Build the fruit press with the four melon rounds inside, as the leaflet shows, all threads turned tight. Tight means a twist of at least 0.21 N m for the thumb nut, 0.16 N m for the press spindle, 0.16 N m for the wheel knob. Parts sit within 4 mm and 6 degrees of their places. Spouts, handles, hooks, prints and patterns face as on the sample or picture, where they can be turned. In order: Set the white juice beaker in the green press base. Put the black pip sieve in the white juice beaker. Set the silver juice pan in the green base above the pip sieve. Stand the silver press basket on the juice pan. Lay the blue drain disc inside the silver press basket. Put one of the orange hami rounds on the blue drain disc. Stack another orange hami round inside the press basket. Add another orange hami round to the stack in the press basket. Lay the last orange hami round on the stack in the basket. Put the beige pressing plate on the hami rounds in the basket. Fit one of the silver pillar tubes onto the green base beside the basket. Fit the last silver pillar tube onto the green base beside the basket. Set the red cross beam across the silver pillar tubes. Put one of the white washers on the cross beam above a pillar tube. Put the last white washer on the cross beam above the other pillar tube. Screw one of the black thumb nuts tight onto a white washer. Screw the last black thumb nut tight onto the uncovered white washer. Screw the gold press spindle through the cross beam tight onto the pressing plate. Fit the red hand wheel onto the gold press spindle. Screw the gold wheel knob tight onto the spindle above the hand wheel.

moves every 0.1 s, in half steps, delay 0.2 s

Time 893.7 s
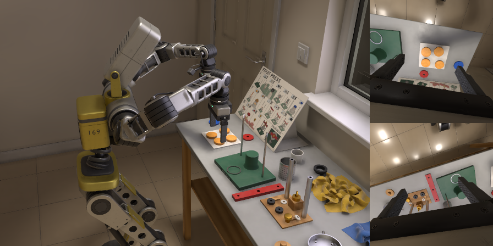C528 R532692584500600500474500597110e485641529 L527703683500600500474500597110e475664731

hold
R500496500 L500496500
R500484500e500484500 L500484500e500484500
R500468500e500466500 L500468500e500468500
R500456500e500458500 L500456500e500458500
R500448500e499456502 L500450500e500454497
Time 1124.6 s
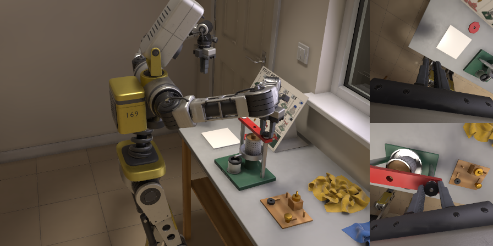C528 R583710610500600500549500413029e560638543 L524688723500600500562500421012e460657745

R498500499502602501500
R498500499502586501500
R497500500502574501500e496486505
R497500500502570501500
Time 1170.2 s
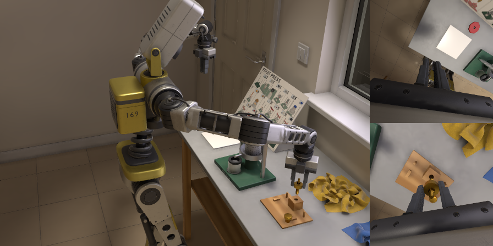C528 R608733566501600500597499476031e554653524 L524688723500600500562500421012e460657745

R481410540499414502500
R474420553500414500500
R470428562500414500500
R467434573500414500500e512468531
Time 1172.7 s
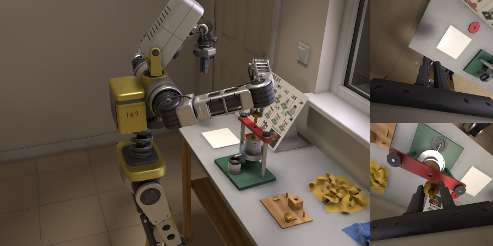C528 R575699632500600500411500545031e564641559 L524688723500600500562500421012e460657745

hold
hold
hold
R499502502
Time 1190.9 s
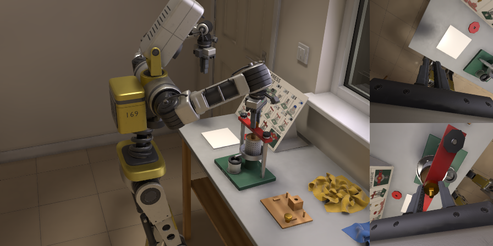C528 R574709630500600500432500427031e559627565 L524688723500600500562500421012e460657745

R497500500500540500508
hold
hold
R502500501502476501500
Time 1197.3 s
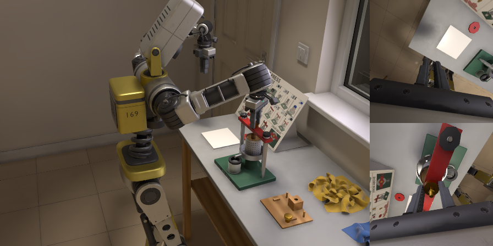C528 R574710630500600500426500433031e560628565 L524688723500600500562500421012e460657745

R498500499500562500508
R500498500501514498500
R502500501500458500500
R502500501500414500500
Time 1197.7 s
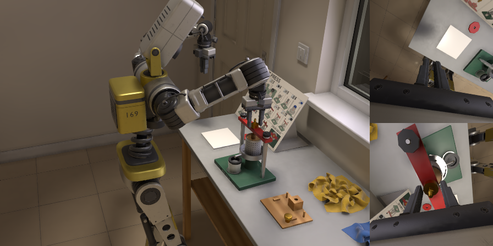C528 R574709630500600500405500469039e558625566 L524688723500600500562500421012e460657745

R500500500500396500500
R500500500500392500500
R500500500500392500500e507518493
R500500500500392500500
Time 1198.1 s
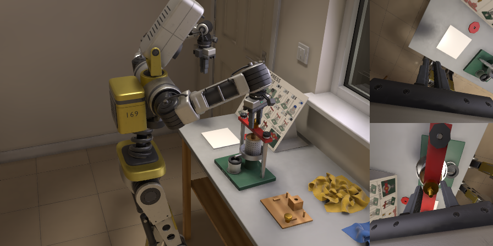C528 R574710630500600500454500411039e561630563 L524688723500600500562500421012e460657745

R500500500500392500500
R500502500500392500500
R500500500500392500500
R500500500500392500500e505514496
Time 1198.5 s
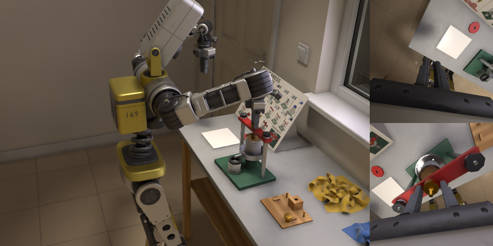C528 R574710630500600500534500406039e562634562 L524688723500600500562500421012e460657745

R500500500500394500500
R500500500500394500500
R500500500500392500500
R500500500500392500500
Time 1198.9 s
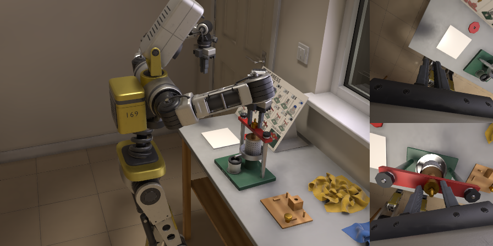C528 R574710630500600500591500460039e564638561 L524688723500600500562500421012e460657745

R500500500500392500500e502510497
R500500500500392500500
R500500500500392500500
R500500500500392500500
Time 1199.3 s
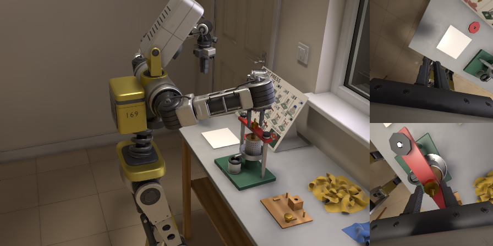C528 R574709630500600500592500540039e564641560 L524688723500600500562500421012e460657745

R500500500500392500500e502510497
R500500500500392500500
R500502500500392500500
R500502500500392500500
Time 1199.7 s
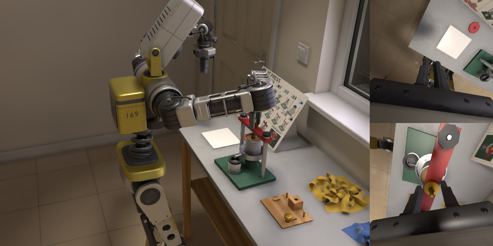C528 R574709630500600500534500594039e565644559 L524688723500600500562500421012e460657745

R500500500500392500500e502506501
R500500500500400500500
R500500500500438500500
R500500500
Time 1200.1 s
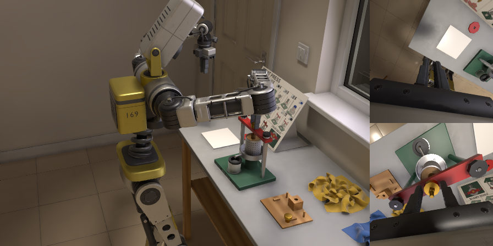C528 R574710630500600500466500594039e566646559 L524688723500600500562500421012e460657745

hold
R500500500500500500500
R500500500
R500500500500500500461
hold
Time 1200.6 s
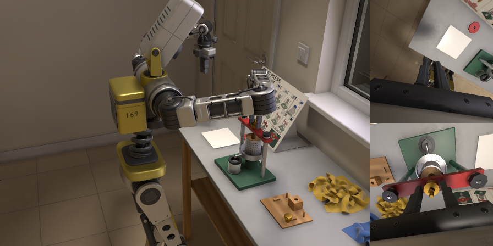C528 R574710630500600500457500590039e566646559 L524688723500600500562500421012e460657745

hold
hold
R500500500500508500500
R500500500500544500500
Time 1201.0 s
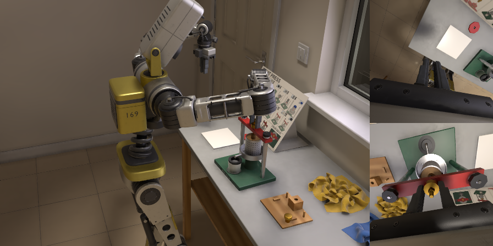C528 R574710630500600500457500590031e566646559 L524688723500600500562500421012e460657745

R500500500500582500500
R500500500500598500500e498486503
R500500500500602500500
R500500500500602500500
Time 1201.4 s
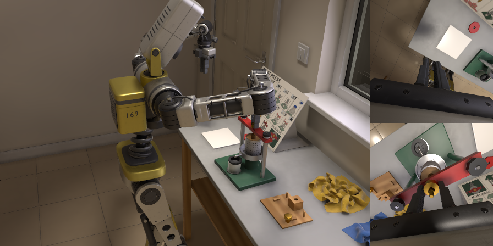C528 R574710630500600500507500600031e565645559 L524688723500600500562500421012e460657745

R500500500500602500500
R498500499500604500500e496486502
R498500499500604500500
R498500499500602500500
